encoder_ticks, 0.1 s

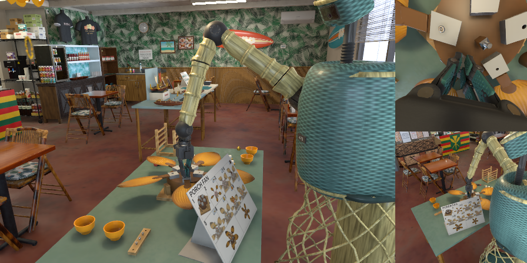R joints 132 22 1 117 -51 -20 108, 626 -342 893, 0 0 -100, -97 -25 0, 9. Torso joints 723. Base. Camera 752 984 1491, -14 -95 -27, -99 15 -2
3553,2304,2058,3378,1472,1820,3278,9,723,0,0,2048

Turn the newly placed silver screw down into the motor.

3555,2252,2019,3389,1604,1866,3476,0,723,0,0,2048
